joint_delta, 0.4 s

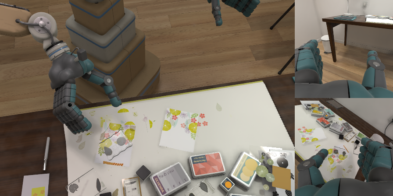R joints -26 85 132 8 -50 158, 467 -502 909, 80 -24 -55, -13 -96 24, 106, tips 0 -68 180, 43 65 183, 14 65 183, -14 65 183, -43 65 183. L joints -7 22 87 106 -27 2, 558 294 717, 89 -40 -22, -40 -92 3, 156, tips 0 97 180, 43 -93 183, 14 -93 183, -14 -93 183, -43 -93 183. Torso joints 454. Camera 801 -721 1610, -30 41 -86, 82 58 0

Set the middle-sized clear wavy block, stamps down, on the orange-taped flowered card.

done
